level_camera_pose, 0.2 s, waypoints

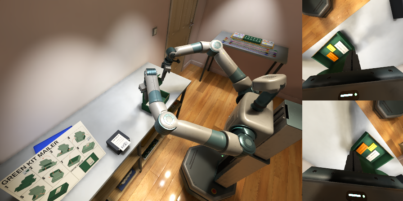R 130 795 1015, -17 99 2, 2 2 -100, 2. L -9 795 772, -10 99 14, -87 -2 -49, 2. Base. Camera 1845, 3 73 68, 100 -4 0
R533699504483599502502502400002 L498699443490599514413498451002 B500500500

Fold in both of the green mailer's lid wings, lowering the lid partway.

R533699499481598507471501404003 L502699445484598513432499427003
